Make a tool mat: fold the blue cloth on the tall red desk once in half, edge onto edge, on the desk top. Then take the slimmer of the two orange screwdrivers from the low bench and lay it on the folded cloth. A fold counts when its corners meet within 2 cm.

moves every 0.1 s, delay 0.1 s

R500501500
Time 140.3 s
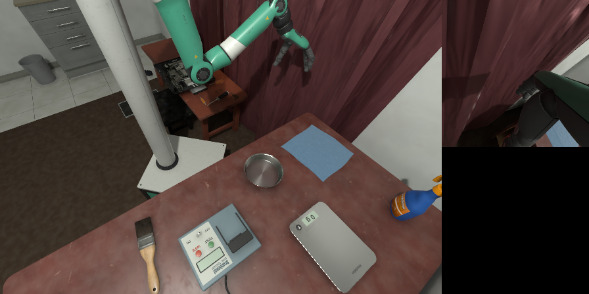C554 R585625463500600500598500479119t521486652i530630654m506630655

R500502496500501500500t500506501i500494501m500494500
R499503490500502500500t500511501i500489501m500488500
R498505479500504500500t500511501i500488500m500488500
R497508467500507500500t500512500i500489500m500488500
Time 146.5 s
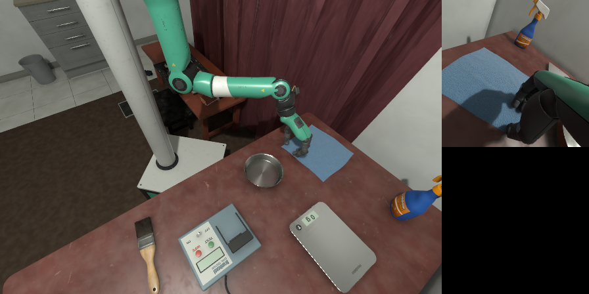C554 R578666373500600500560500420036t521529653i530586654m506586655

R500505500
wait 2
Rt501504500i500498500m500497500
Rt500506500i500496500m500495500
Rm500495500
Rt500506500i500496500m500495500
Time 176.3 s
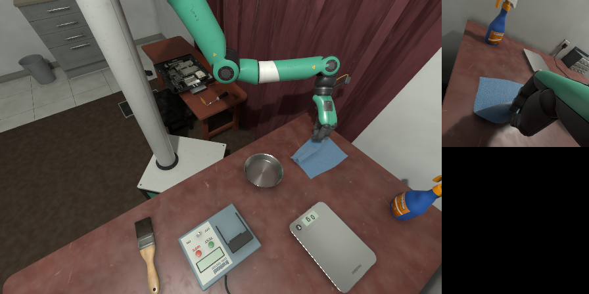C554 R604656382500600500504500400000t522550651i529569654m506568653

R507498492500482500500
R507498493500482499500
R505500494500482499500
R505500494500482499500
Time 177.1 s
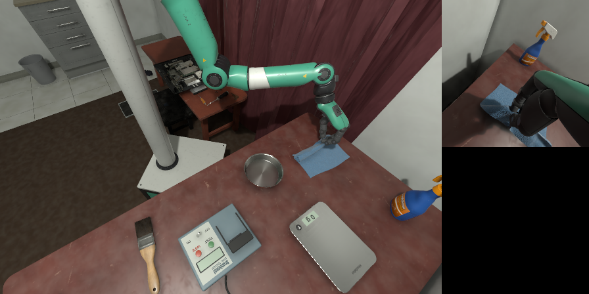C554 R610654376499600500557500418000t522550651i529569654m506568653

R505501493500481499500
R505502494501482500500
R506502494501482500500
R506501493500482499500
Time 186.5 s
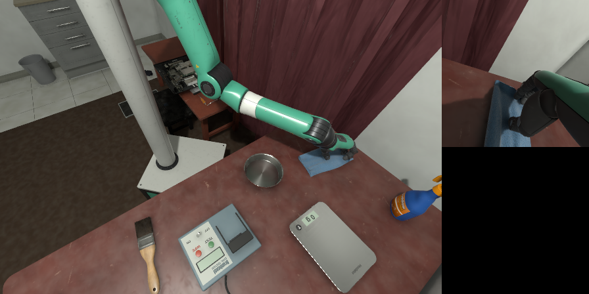C554 R615665359517599502598483510051t522544653i530616657m506614660

Ri500510498m500509499
Ri500510497m500508498
Ri500508497m500508498
Ri500504499m500507498
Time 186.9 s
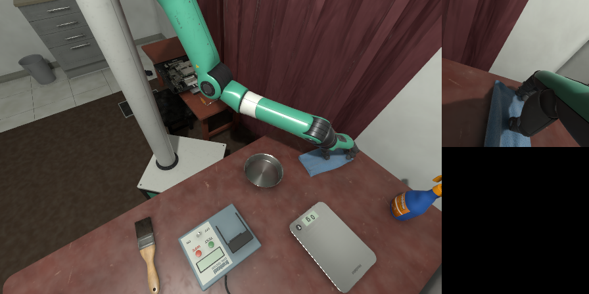C554 R615665359517599502598483510061t521544653i530626655m506626658

Rm500507498
Ri500504499m500507498
Ri501507498m500507498
R499499500m500507498
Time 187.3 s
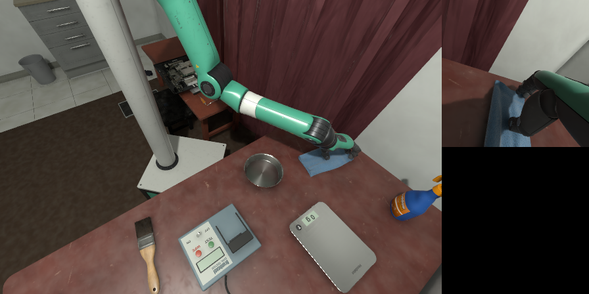C554 R615665359517599502598483510069t522544653i530631653m506635656

R499493501i501506498m500505498
R497482503i500504498
R494473507i500502499
R489472513
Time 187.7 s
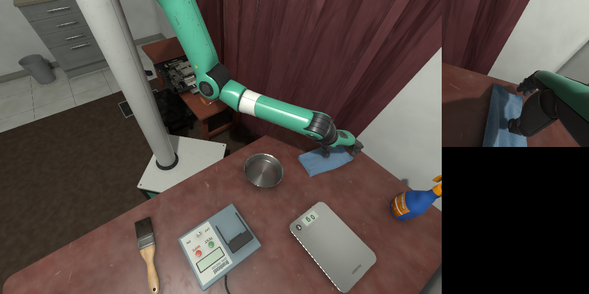C554 R613659361517599502598483510078t521540654i531637650m506641654

R485476516i500499501
R488482514
R492490509i500501500
R496496504i500502499
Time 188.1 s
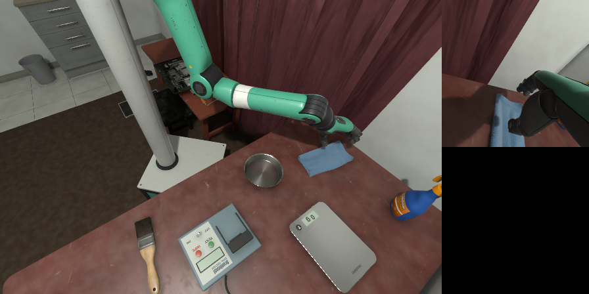C554 R608649366517598501598482510078t521540654i531637651m506641653

hold
hold
hold
R503503499500501501500t501493499i499491503m500487501
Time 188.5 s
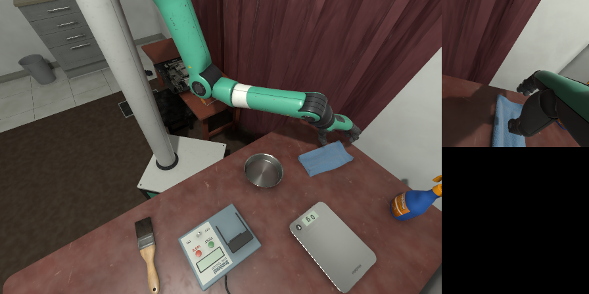C554 R608648367517599502598483510078t521540654i531636651m506641653

R506506498500503502500i499486504m500481501
R508507498500504502500i499485503m500481501
R509507498500504502500t500497500i500492499m500488500
R509507498500504503500t500497500i500496498m500488500
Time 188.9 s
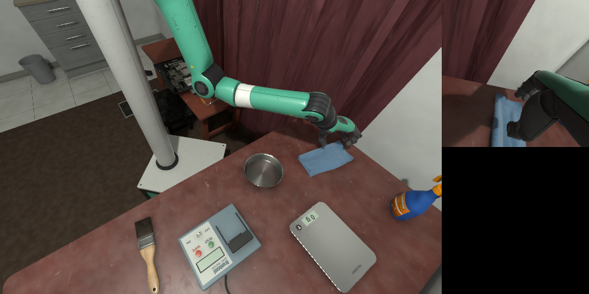C554 R610650366514599501599486506066t522533653i530618656m506621655

R509507498500504503500t500497500i500494499m500488500
R508508498500505503500i500489500m500488500
R509507497500505503500t500498500i500488500m500488500
R509507497499504502500t500494500i500489500m500488500
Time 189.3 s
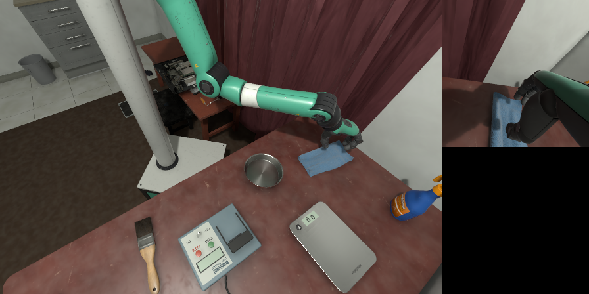C554 R614653365509600501600491499056t522530653i530608655m506606655

R508507498499504502500i500488500m500488500
R508507498500505503500t500495500i500488500m500488500
R509507497500505503500t500496500i500488500m499488500
R508507498500504502500i500488500m499495500
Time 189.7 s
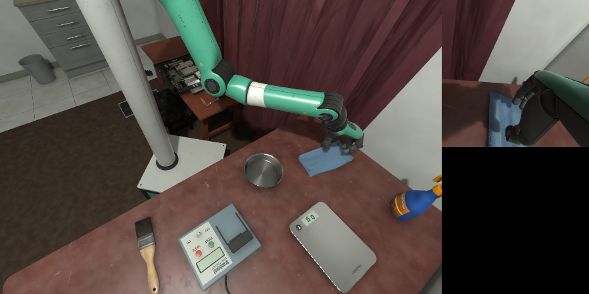C554 R617656364505600500600495492047t521525653i530593655m506591655

R507505498500503502500i500495500m500495500
R503504499i500499500m500499500
R501502500t500506499i500498499m500497499
Rt500502500i500497500m500498500
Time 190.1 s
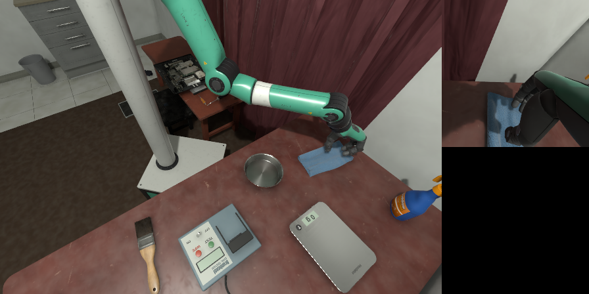C554 R620658363502600500599498488042t521523653i530586655m506585655

Rt500505500
Rt500504500
Rt500505500
Rt500504500
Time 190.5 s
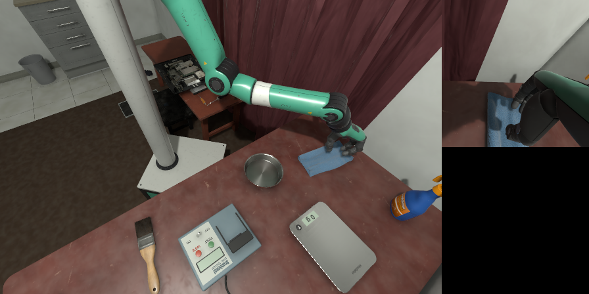C554 R620658363503600500599497488034t522528653i530583655m506583655

R501504499t500500501i500499500
R501509499t500505499i500496499m500498499
R502512500t500502500i500501500m500500499
R504515500i500501500m500501500
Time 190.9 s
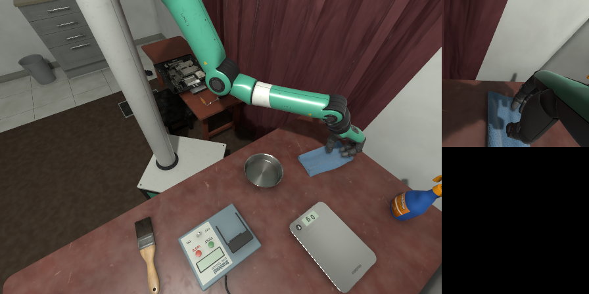C554 R620660363502600500599498488029t522532653i530581654m506582654

R505513499m500501501
R505509499i500501500
R504506500
R503506500
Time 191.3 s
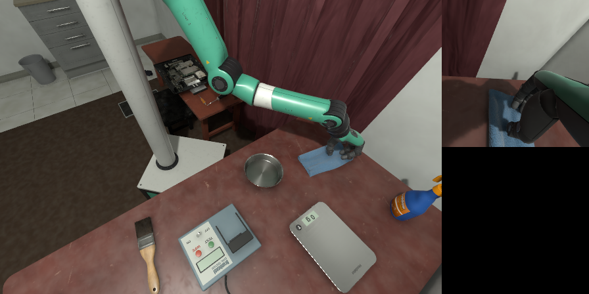C554 R622665363502600500599498488030t522532653i530583655m506583655

R501505500
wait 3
R501503500500500499500t499499500i500501500m500502500
R502503499500500498500t499493500i500507500m500507500
R503503499t500486500i500512500m500512500
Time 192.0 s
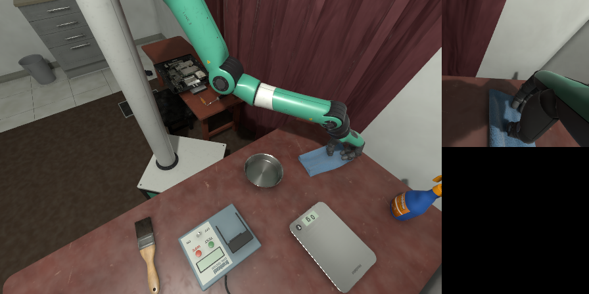C554 R623666363503600500599497488031t521532653i530584655m506583655

R503503500t500479500i500516500m500516500
R502503500t500473499i500517500m500517500
R502503500t500471498i500516500m500516500
R502504500t501477498
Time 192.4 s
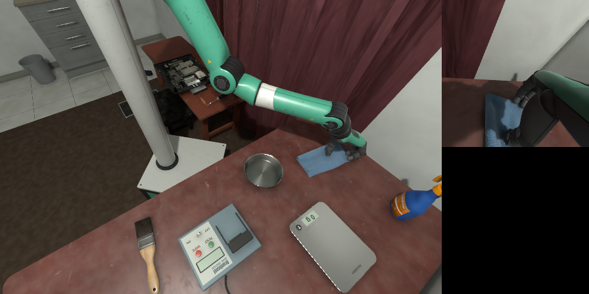C554 R624665363504600500599496488068t521513653i530601655m506601655

R502503500500500500500
R503502500t501496499
R504502500t500501500
R504501500t500505501
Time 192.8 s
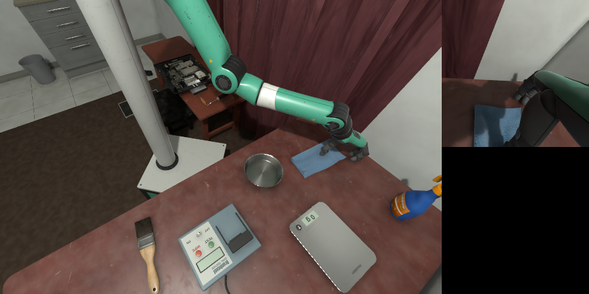C554 R626666362503600500599497488100t522490651i530611655m506611655

R503501500500500500500t500508501
R503502500t500509501
R503502500t500509501
R503502499t500508501
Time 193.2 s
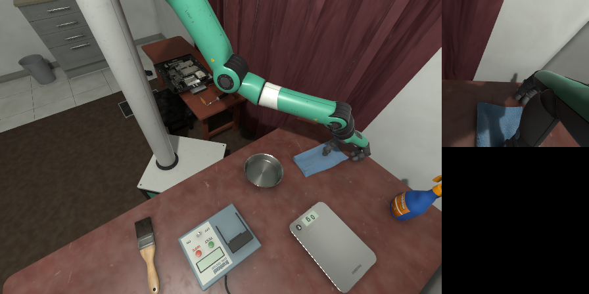C554 R627666362503600500599497488093t522497652i530611655m506611655

R504502499t500507501
R504502500t500507501
R503503500500500500500
R503503500t500505500
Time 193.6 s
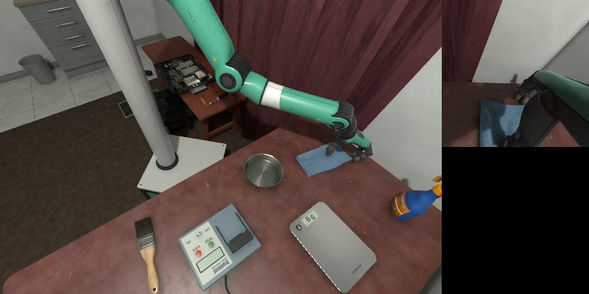C554 R629666362503600500599497488087t521504653i530611655m506611655

R503503500
hold
hold
hold
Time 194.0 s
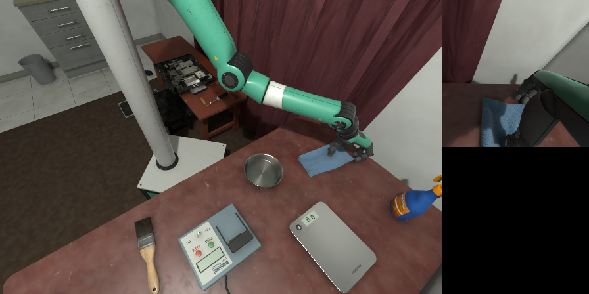C554 R629666362502600500599498488084t521506653i530611655m506611655

R501500499t501502501
R502498499t501501501
R505495499
R507492499t500498500
R508488499t500498500
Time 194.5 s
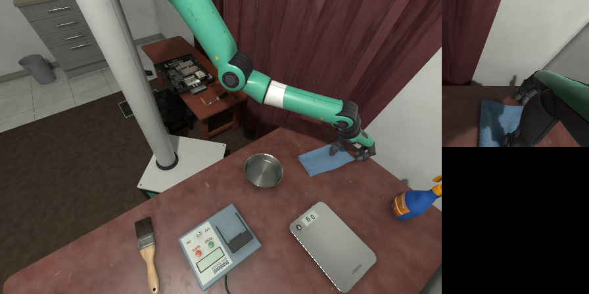C554 R631664362503600500599497488083t522507654i530611655m506611655

R507486499
R505485500t500498500
R502488500
R500493500
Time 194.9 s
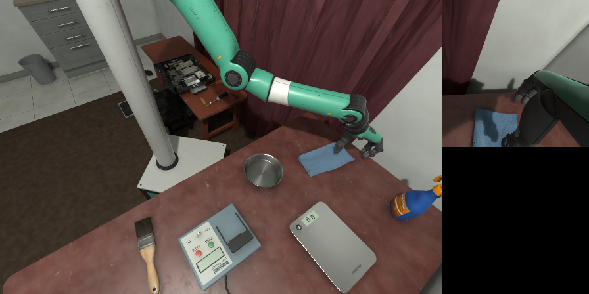C554 R634657362503600500599497488085t521505654i530611655m506611655

hold
hold
hold
R498496501t500493500i500507500m500507500
R493489503500499501500t500488500i500512500m500513500
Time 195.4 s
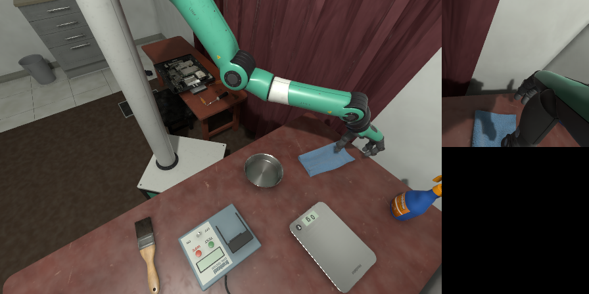C554 R633656362503600500599497488086t521504654i530611655m506611655

R484481510500498501500t500485499i500514500m500516500
R476476518500497501500t500488498i500510499m500512499
R471479528500496502500i500506498
R468485536500496503500
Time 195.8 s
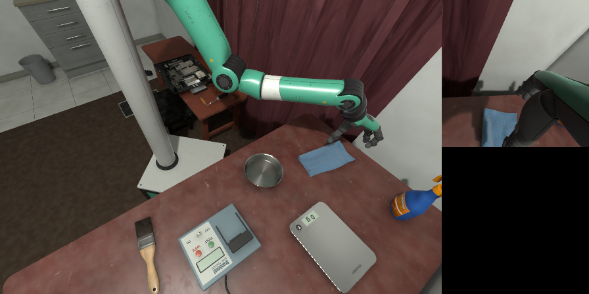C554 R625646368502600500600498492119t521488652i530626655m505629655

R468492541500496503500i500504499
R469498543501495503500
R469501545501495503500
R468500545501496503500
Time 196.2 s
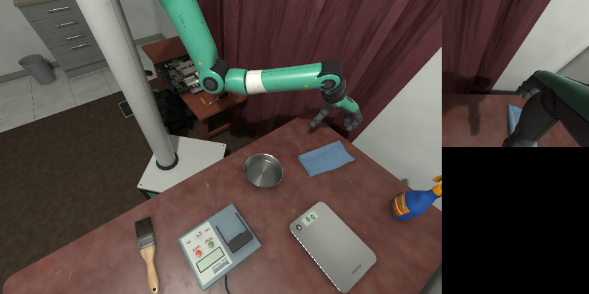C554 R611643386499600499600501499119t521486652i530628654m505630654

R469500545500496502500
R469501545500496502500
R469501545501496503500
R469500544501495503500
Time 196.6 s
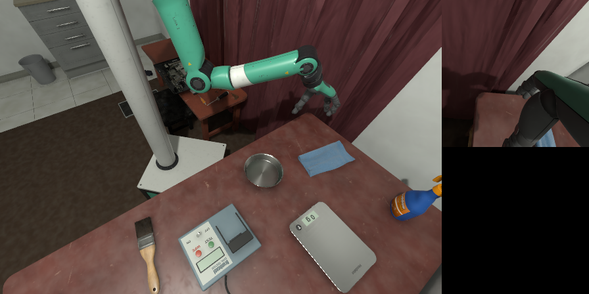C554 R597642406497600499600503504119t521486652i530628654m505630654

R469500545501495503500
R468501545501496503500
R468503544501496503500
R468504543501495502500
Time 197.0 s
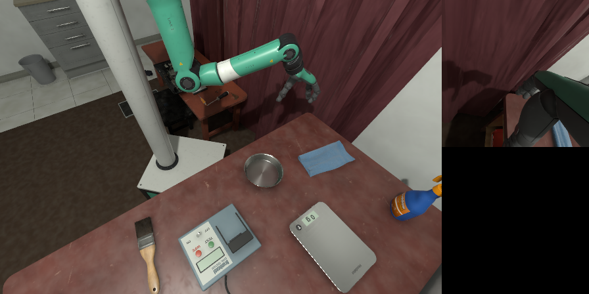C554 R583641425494600499599507511119t521486652i530628654m505630654

R467504543501495502500
R466505542501496502500
R465507541501496503500
R465508541500496503500
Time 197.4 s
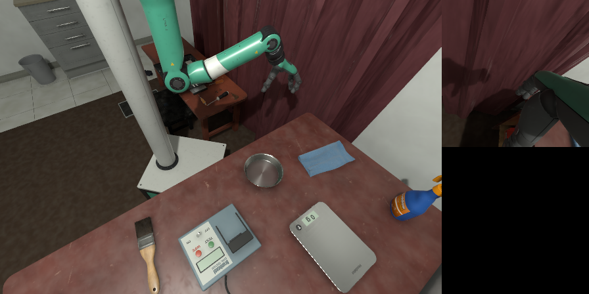C554 R568643444491600499598509517119t521486652i530628654m505630654

R465509540501496502500
R464510539501495502500
R463511538501495502500
R463513538501496503500
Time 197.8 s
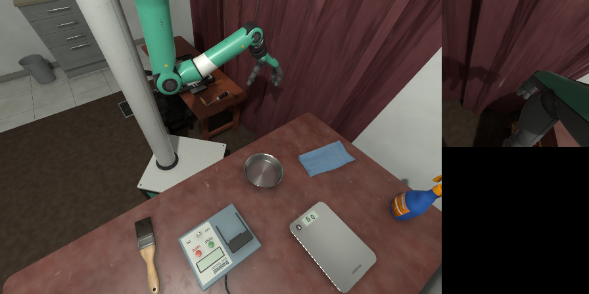C554 R552646462489599497596511524119t521486652i530628654m505630654

R462515536501496503500
R462516535501496502500
R462516535501496502500
R461518534501495503500
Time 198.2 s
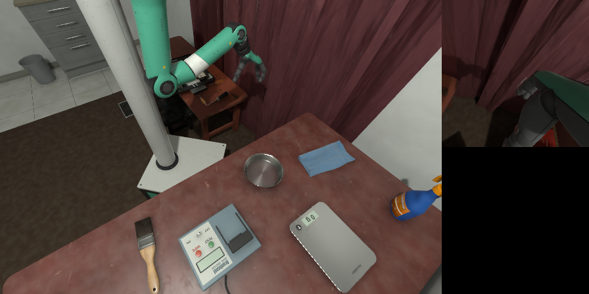C554 R535652478487599497595514529119t521486652i530628654m505630654

R461519533501495503500
R460520532501496503500
R460522530501496503500
R460523529501496502500
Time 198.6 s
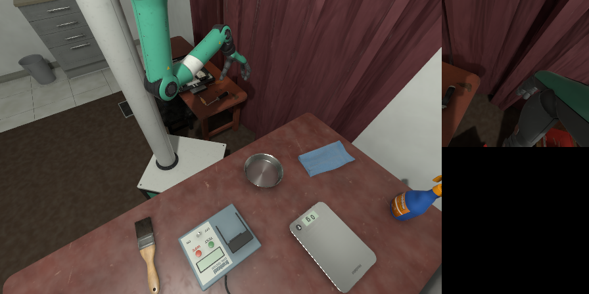C554 R517660492484599496592517536119t521486652i530628654m505630654

R460524529501496502500
R460524528501496503500
R459525527501496503500
R459525528501495503500
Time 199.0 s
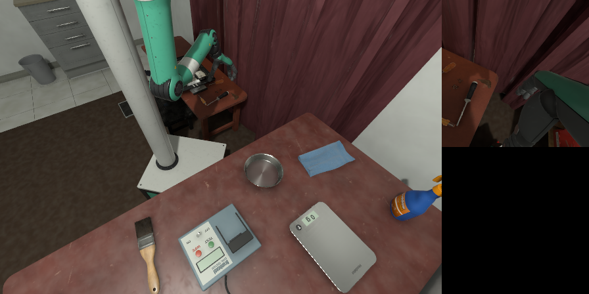C554 R499670504482598495589519541119t521486652i530628654m505630654

R460525528501495503500
R460525527501496503500
R460524528501496503500
R460525528501496503500
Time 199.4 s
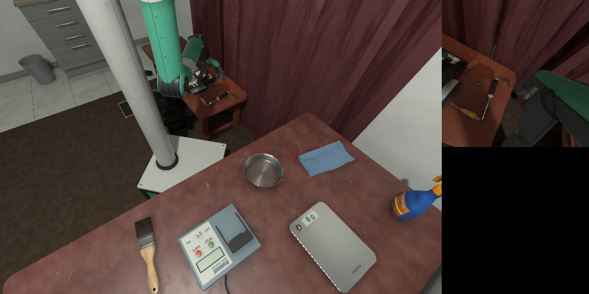C554 R481681516479598494586521547119t521486652i530628654m505630654

R462529526501496503500
R465534524501496502500
R470539521501497502500
R476544517501498502500
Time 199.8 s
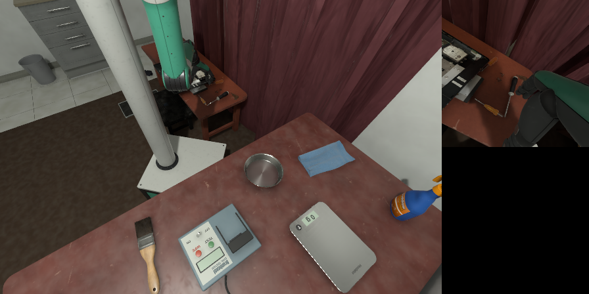C554 R465694527478597493582523552119t521486652i530628654m505630654

R484546512
R491544507
R497533503
R500521501
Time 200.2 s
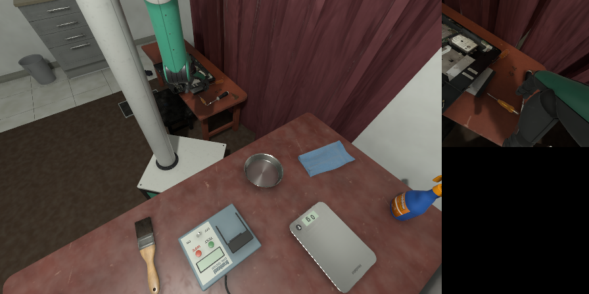C554 R458713531476597492581524553119t521486652i530628654m505630654

R501510501
R500503501500500500500
R500501500
hold
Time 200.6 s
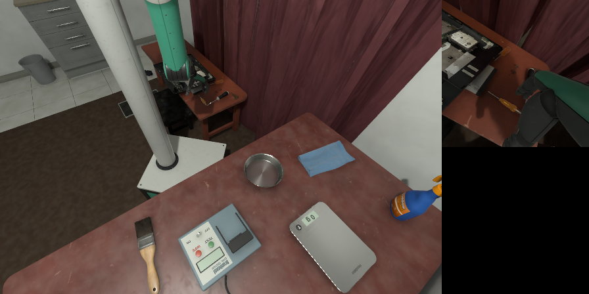C554 R458716532476597493581524554119t521486652i530628654m505630654

hold
hold
R501507503
R501514506500501500500
R501523509
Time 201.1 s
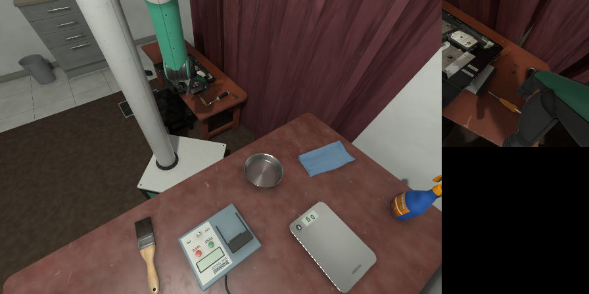C554 R458718532476597493581524553119t521486652i530628654m505630654

R501531511500502500500
R501533509
R501530506
R500521502
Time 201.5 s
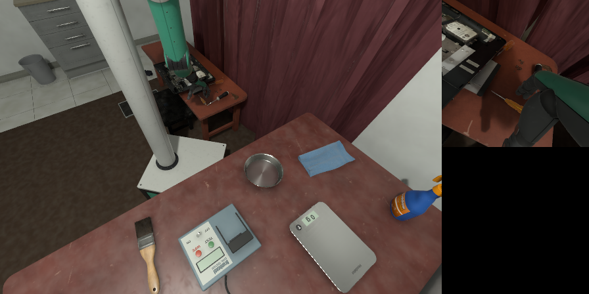C554 R459731536476597493582525552119t521486652i530628654m505630654

R499513501
R498508499
R496505498
R493504496
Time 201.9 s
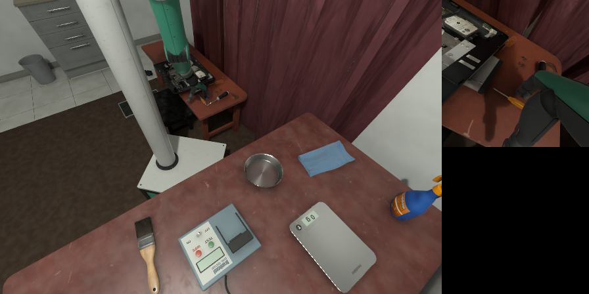C554 R458735536476597493582524552119t521486652i530628654m505630654

R491503496500500499500
R489502496
R489502495500500499500
R490503493500498499500
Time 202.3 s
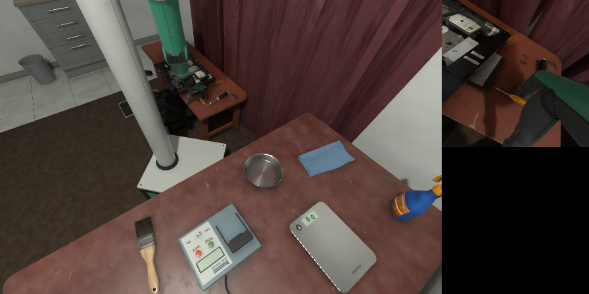C554 R454736534477597493582523552119t521486652i530628654m505630654

R493503491501496499500
R496503489501493499500
R498503488500491498500
R499503488500491498500
